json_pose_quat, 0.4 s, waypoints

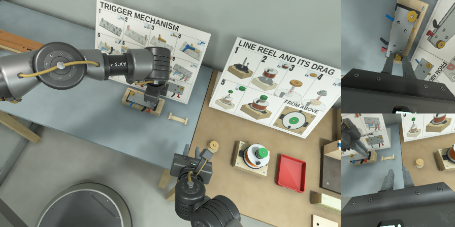R 538 -221 146, 69 32 -65, 42 -91 0, 24. L 635 10 66, 0 0 -100, 92 38 0, 23. Base. Camera 309 -231 843, 37 18 -91, 61 -79 9
{"right": {"position": [0.538, -0.221, 0.146], "rotation": [0.091, -0.886, -0.194, -0.410], "gripper": 0.024}, "left": {"position": [0.635, 0.010, 0.066], "rotation": [0.002, 0.556, 0.831, -0.001], "gripper": 0.023}, "base": [0.000, 0.000, 0.000]}

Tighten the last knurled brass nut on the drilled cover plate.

{"right": {"position": [0.538, -0.222, 0.146]}, "left": {"position": [0.635, 0.010, 0.065], "rotation": [-0.001, 0.158, 0.987, -0.001]}}
